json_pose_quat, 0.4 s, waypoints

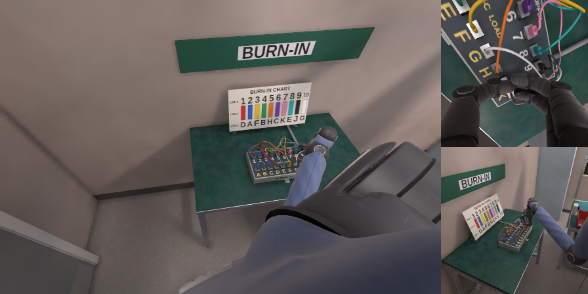R 375 -807 81, 16 -22 -96, 58 -77 27, 0, tips 0 -11 159, 15 3 159, -15 10 162. Base. Head -35 50. Camera 115 -52 955, 53 -36 -77, -57 -82 0
{"arm": {"position": [0.375, -0.807, 0.081], "rotation": [0.131, 0.939, 0.315, 0.041], "gripper": 0.000, "thumb": [0.000, -0.011, 0.159], "index": [0.015, 0.003, 0.159], "middle": [-0.015, 0.010, 0.162]}, "base": [0.000, 0.000, 0.000], "head": [-0.610, 0.874]}

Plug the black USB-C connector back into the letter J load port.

{"arm": {"position": [0.372, -0.804, 0.086], "rotation": [0.099, 0.908, 0.404, 0.048], "thumb": [0.000, -0.005, 0.156], "index": [0.015, 0.002, 0.158], "middle": [-0.015, 0.002, 0.158]}, "head": [-0.607, 0.873]}
